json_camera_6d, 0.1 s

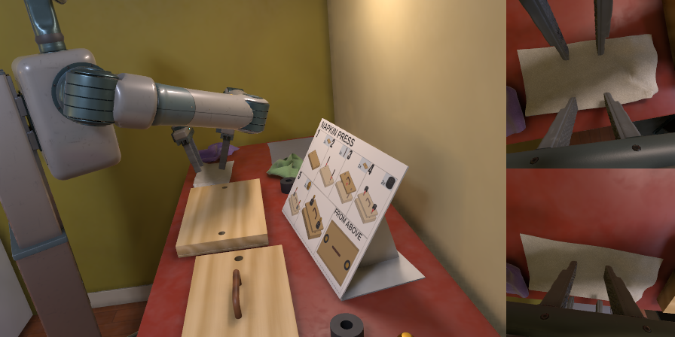R -117 -20 1522, -18 91 36, -1 37 -93, 49. L -211 -8 1527, 34 88 34, -1 36 -93, 49. Base. Camera 565, -14 -92 -36
{"right": {"position": [-0.117, -0.020, 1.522], "rotation": [0.983, 0.172, 0.056, -0.011, 0.368, -0.930], "gripper": 0.049}, "left": {"position": [-0.211, -0.008, 1.527], "rotation": [0.940, -0.314, -0.133, -0.010, 0.364, -0.931], "gripper": 0.049}, "base": [0.000, 0.000, 0.000]}

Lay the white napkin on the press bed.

{"right": {"position": [-0.115, -0.014, 1.524], "rotation": [0.984, 0.172, 0.056, -0.011, 0.368, -0.930], "gripper": 0.049}, "left": {"position": [-0.209, -0.003, 1.529], "rotation": [0.940, -0.314, -0.132, -0.009, 0.363, -0.932], "gripper": 0.049}, "base": [0.000, 0.000, 0.000]}
